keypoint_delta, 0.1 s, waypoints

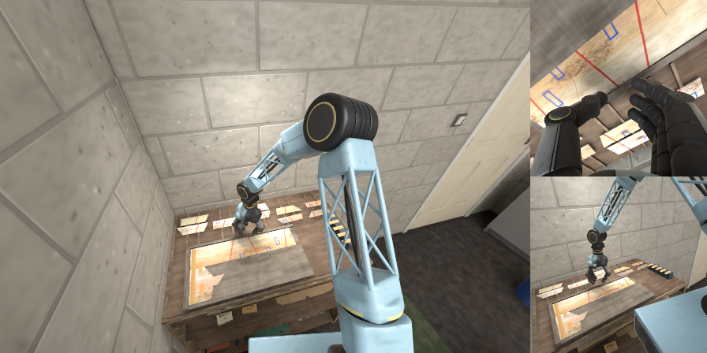R -81 802 609, -7 100 2, -92 -8 38, 37, tips 0 -31 176, 30 29 178, 0 29 178, -30 29 178. Base. Camera 886, 0 61 79, 100 0 0

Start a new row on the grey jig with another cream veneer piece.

R376499522501499481516502521t500500500i500500500m500499500r500500500 B500500500
